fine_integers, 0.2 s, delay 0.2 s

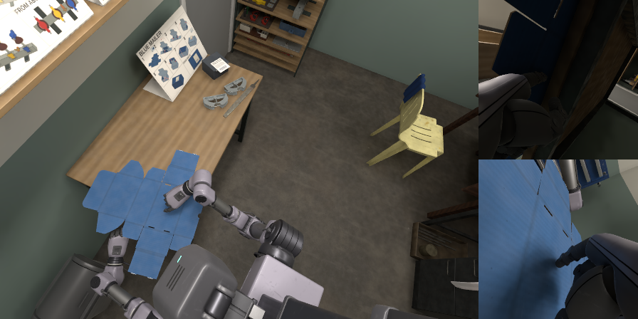R 504 -201 837, 51 -2 -86, 15 99 6, 72, tips 15 -13 123, 26 103 125, 5 44 74, -11 40 66, -27 38 60. L 650 -1 729, 60 -66 -45, 5 59 -81, 0, tips 33 -78 96, 30 -143 97, 5 -40 64, -11 -38 58, -27 -36 55. Base. Camera 192 -36 1940, 12 -41 -90, -87 -48 10
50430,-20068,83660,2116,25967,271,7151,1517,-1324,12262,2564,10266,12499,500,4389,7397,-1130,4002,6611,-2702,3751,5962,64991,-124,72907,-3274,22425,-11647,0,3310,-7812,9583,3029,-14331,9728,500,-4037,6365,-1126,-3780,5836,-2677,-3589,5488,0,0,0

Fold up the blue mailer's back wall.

50313,-20083,82797,2135,26068,261,5651,2115,-124,12662,2485,9117,12745,500,4408,7353,-1153,4009,6567,-2735,3757,5888,64289,-1083,78551,-1327,22959,-12652,32,3306,-7817,9579,3061,-14486,9497,500,-3997,6395,-1106,-3801,5835,-2648,-3597,5480,1,-20,1
